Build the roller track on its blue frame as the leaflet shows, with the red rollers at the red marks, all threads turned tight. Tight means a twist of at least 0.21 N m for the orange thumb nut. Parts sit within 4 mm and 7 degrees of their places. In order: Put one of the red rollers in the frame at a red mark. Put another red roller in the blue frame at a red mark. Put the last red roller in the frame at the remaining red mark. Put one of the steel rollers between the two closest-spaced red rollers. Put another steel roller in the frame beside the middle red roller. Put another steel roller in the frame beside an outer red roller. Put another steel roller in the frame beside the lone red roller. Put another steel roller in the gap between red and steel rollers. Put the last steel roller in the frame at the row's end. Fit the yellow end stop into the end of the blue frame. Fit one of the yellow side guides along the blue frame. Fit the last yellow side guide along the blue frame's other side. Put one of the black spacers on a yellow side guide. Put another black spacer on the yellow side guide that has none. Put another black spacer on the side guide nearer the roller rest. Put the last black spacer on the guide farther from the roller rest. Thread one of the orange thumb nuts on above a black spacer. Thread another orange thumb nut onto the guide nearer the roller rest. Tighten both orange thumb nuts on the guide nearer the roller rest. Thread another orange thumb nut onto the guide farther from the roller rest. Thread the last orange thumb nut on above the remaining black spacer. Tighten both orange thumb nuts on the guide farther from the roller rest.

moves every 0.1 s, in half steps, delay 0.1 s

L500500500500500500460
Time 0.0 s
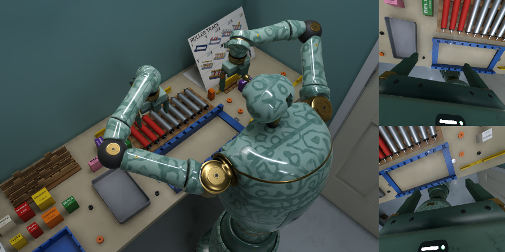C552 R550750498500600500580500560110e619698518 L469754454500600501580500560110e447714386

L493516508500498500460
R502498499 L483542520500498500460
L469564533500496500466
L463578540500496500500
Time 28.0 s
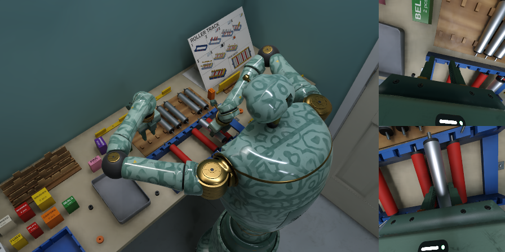C552 R534809478482597519572500569031e586730520 L461792461500600501572499569036e445736390

R503528500
R500522500
R500520500
R502518499
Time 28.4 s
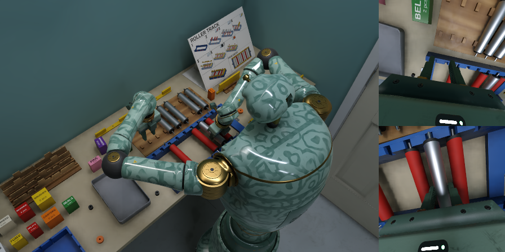C552 R534815478483597518572500569031e586733520 L461792461500600501572499569036e445736390

R502510499
R502502499
hold
hold
R502502499500500500510
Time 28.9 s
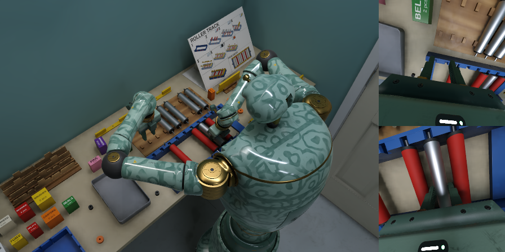C552 R534817478482597518572500569031e586735520 L461792461500600501572499569036e445736390

R502502499500500500505
hold
hold
R500484500
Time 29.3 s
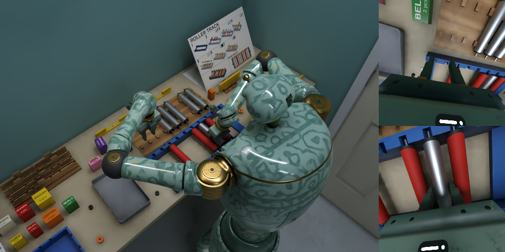C552 R535818478482597518572500569036e586735520 L461792461500600501572499569036e445736390

R500458500
R498434507e514458505
R496420518e522452506
R490428540e534456509 L508500514
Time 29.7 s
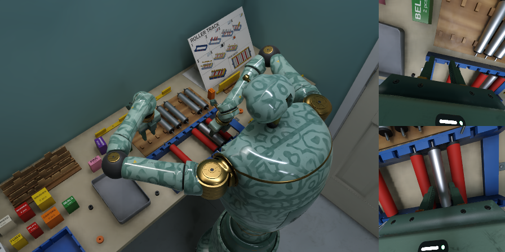C552 R534805480482597518572501569036e589727521 L461792461500600501572499569036e445736390

R481456569 L520504540
R476478588500502500500 L531508565
R473492595 L538510581500502500500
R472498596 L541508589500502500500
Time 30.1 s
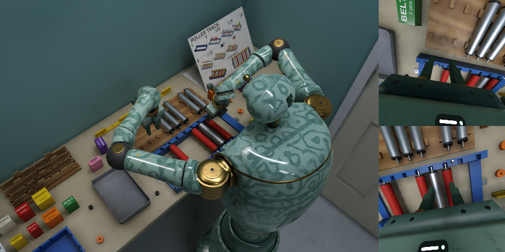C552 R529798498482597518573501568036e597723523 L467794474500600501573499569036e449737403

R474500592 L542508591
R475498594 L545508591
R473498595500502500500 L545508591501502502500
R472498593 L541514589
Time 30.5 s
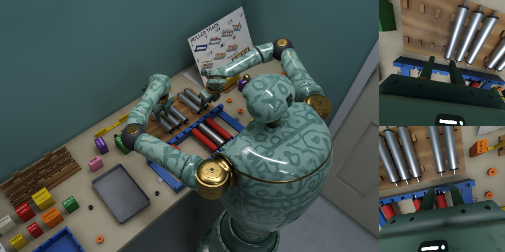C552 R524799516483597518573500568036e600723524 L476796491500600500573500568036e457738418

R472498590 L536524583
R477498580 L528534561
R481498564 L517542532
R488498541 L506534511
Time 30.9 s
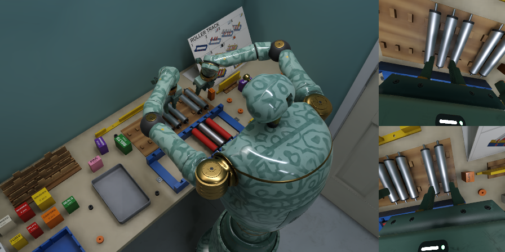C552 R518799535483597518574501568036e598725524 L483802507500600500573500568036e471742435

R494498515 L500516500
R498498501
hold
hold
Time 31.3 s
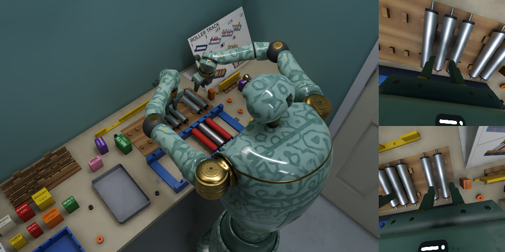C552 R517798539483597518574500568036e596726523 L483806507500600500573500568036e473744436

hold
L499522498
L499544498500502500500
L500550500
L502546499
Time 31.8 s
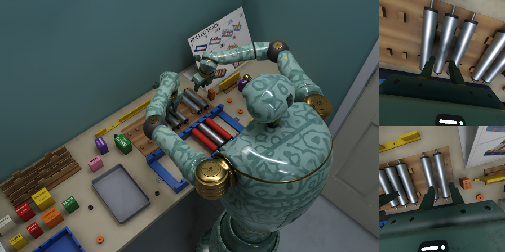C552 R517799539483597518574500568036e596726523 L483811507500600500574500567036e474747436

L502542499
L499536498
L502520499
L502506499
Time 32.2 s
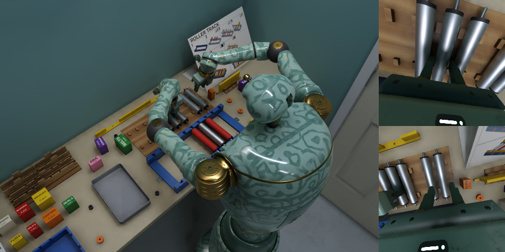C552 R517799539483597518574500568036e596726523 L483821507500600500574500567036e476753436

hold
hold
L500498500500500500464
hold
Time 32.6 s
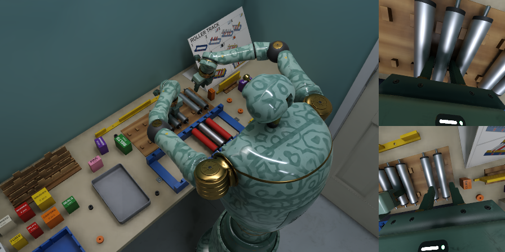C552 R517799539483597518574500568036e596726523 L483821507500600500574500567036e476753436

hold
hold
L502492499
L502466499
L500436497
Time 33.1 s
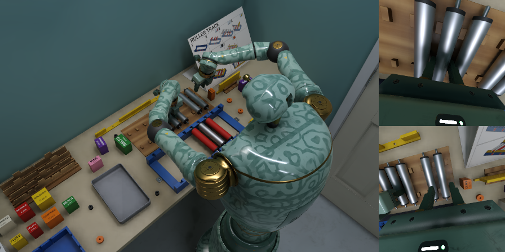C552 R517799539483597518574500568036e596726523 L483821507500600500574500567031e476753436

L502410496
L509400488
L528414464
L548444437499498498500
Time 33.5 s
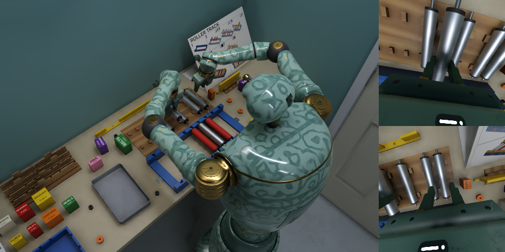C552 R517799539483597518574500568036e596726523 L484803506500600501574500567031e472744435

L560472420
L566490414
L569498411
L569498411499498498500
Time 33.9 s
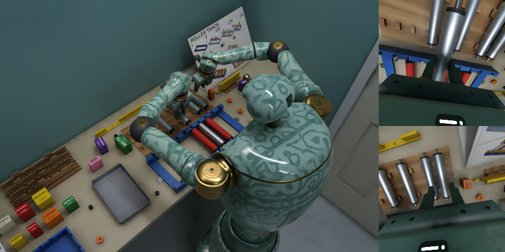C552 R517799539483597518574500568036e596726523 L498796488500600501573499568031e461737424

L570500410
L569502411
L562520419e495510494
L551540432497498500500e499528498
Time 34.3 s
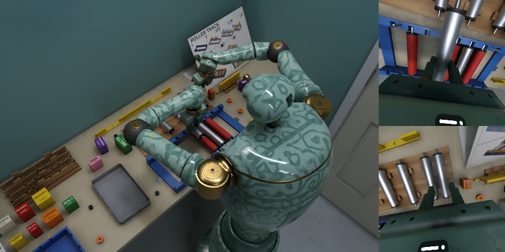C552 R517799539483597518574500568036e596726523 L511796472500600501573499568031e458735421

L533550458
L516546481
L505528494
hold
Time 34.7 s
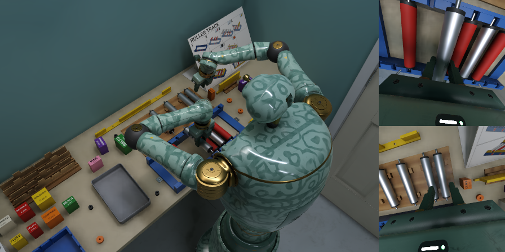C552 R517798539483597518574500568036e596726523 L518806462500600500572500569031e459741421

hold
L502498499
hold
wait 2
L500514500
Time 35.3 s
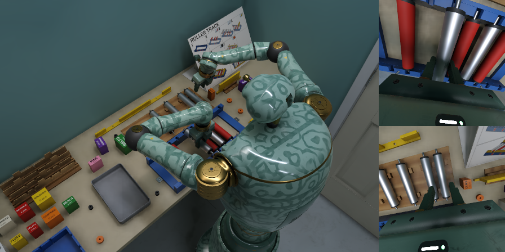C552 R517799539483597518574500568036e596726523 L518808462500600500572500569031e459742421

L500530500
L502530499
L502524499502502499500
L499522498
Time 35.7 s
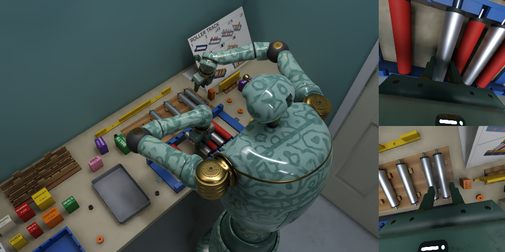C552 R517799539483597518574500568036e596726523 L518813462501600500572500569031e460746421

L499520498
hold
hold
L502500499
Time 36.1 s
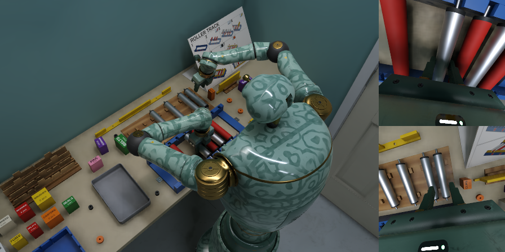C552 R517799539483597518574500568036e596726523 L518817462501600500573499569031e460749420

hold
L500500500500500500510
L500500500500500500505
hold
hold
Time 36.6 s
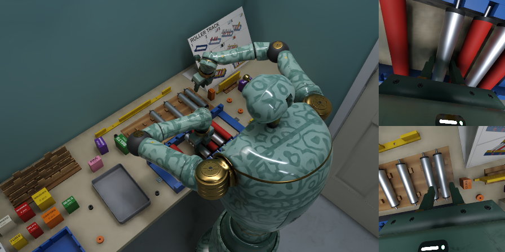C552 R517799539483597518574500568036e596726523 L518817462501600500573499568036e460749420

R502502499 L502494499
R499518498 L502470499
R499534498 L498442501
R499536498 L486422511e492450499
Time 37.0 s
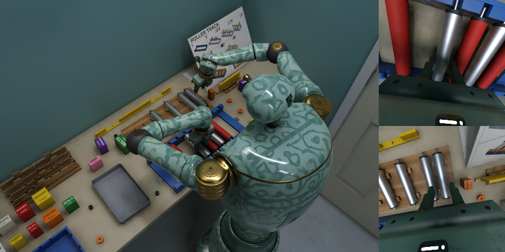C552 R517802539483597518574500568036e596727523 L518812462501600501573499569036e459747421

R499530498501502502500 L469418525
R499516498 L448444544
L430474560
R500500500 L423492567
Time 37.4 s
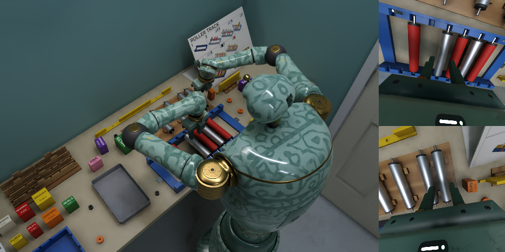C552 R517807538483597519574500567036e595731523 L507798471501600500573499568036e457737419

L421498568
L421500568
L421500568501502502500e512516516
L421500568
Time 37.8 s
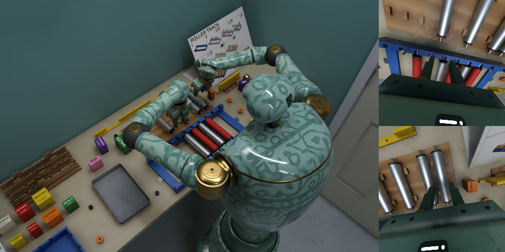C552 R517807538483597519574500567036e595731523 L492798485501600500573499568036e458738420

L423500565
L435500556
L453502540
L474500522
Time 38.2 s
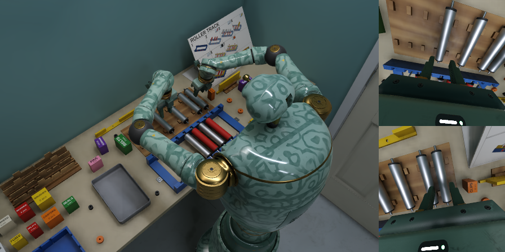C552 R517807539483597519574500567036e595731523 L477798498502600500573499568036e462740426

L493500508
hold
hold
hold
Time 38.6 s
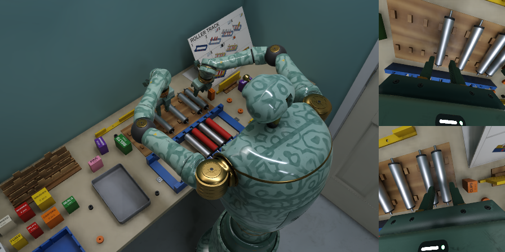C552 R517807538483597519574500567036e595731523 L474798500501600500573499568036e464741428

R502522499
R503544500
R501550502
R500546500
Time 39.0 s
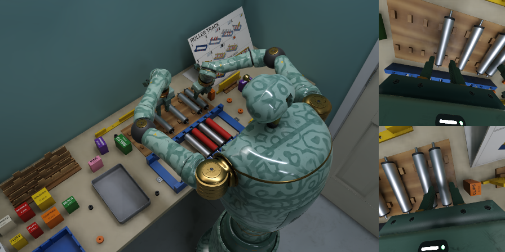C552 R517813539483597519574500567036e594734523 L474798500501600500573499568036e464741428

R500542497
R502536499
R502522499
hold
